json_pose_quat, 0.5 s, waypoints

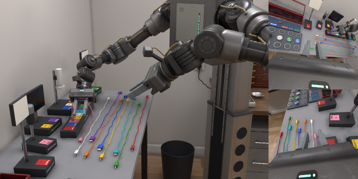R 606 -115 119, 34 74 -58, 91 -41 0, 32. L 511 303 330, 57 -56 -60, -58 -79 19, 20. Base. Camera 832 1128 625, -35 -89 -31, -93 37 -2
{"right": {"position": [0.606, -0.115, 0.119], "rotation": [0.248, -0.749, -0.481, -0.383], "gripper": 0.032}, "left": {"position": [0.511, 0.303, 0.330], "rotation": [0.219, 0.863, -0.235, 0.391], "gripper": 0.020}, "base": [0.000, 0.000, 0.000]}

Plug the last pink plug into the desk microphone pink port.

{"right": {"position": [0.611, -0.106, 0.060], "rotation": [0.247, -0.748, -0.480, -0.386]}, "left": {"position": [0.538, 0.270, 0.347], "rotation": [0.161, 0.837, -0.391, 0.348]}, "base": [0.000, 0.000, 0.001]}
